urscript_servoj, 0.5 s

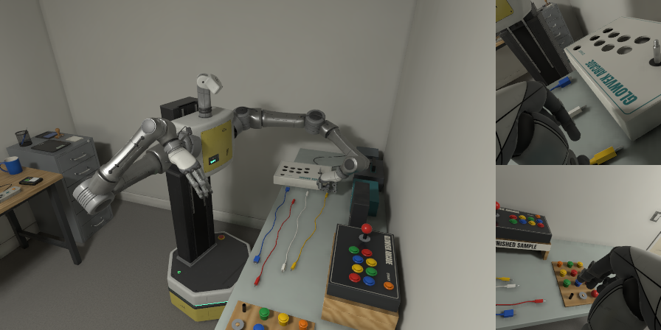R joints 4 84 49 131 -92 101 -121, 381 -381 333, 18 18 -97, 94 -33 12, 104, tips 9 -10 133, 25 112 135, 7 113 135, -11 113 131. L joints 81 49 -98 59 -58 103 41, 594 284 46, -5 17 -98, 96 27 0, 10, tips 17 -32 122, 18 -69 124, 7 -47 80, -11 -43 71. Torso joints 642. Base. Camera 1080 -1024 904, -53 71 -47, 80 60 -1
servoj([0.0630, 1.4593, 0.8559, 2.2947, -1.6101, 1.7590, -2.1137]) # right
rq_move(0) # right
set_thumb([0.009, -0.010, 0.133]) # right
set_index([0.025, 0.112, 0.135]) # right
set_middle([0.007, 0.113, 0.135]) # right
set_ring([-0.011, 0.113, 0.131]) # right
servoj([1.4165, 0.8501, -1.7040, 1.0284, -1.0158, 1.7967, 0.7076]) # left
rq_move(230) # left
set_thumb([0.017, -0.032, 0.122]) # left
set_index([0.018, -0.069, 0.124]) # left
set_middle([0.007, -0.047, 0.080]) # left
set_ring([-0.011, -0.043, 0.071]) # left
set_torso([0.642])
set_base([0.000, 0.000, 0.0000])

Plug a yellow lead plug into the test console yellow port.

servoj([1.3788, 0.8253, -1.7091, 0.9983, -1.0266, 1.7654, 0.6961]) # left
set_index([0.018, -0.069, 0.123]) # left
set_ring([-0.011, -0.044, 0.071]) # left
set_base([0.000, 0.000, 0.0002])
